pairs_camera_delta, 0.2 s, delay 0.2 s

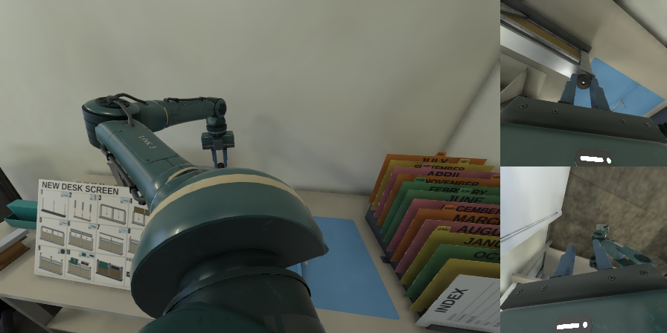R 310 463 -202, 0 86 51, -89 23 -39, 34. L -113 -11 689, 1 86 51, 99 -9 14, 25. Base. Head 80 31. Camera 586, 0 -86 -51

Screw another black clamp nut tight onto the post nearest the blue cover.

R: position x=+0 y=+0 z=+0 | L: position x=-1 y=+2 z=-1 rotation rx=-0.1 ry=+19.2 rz=+11.5 grip=-6 | base forward=+0 left=+0 turn_left=+0.0
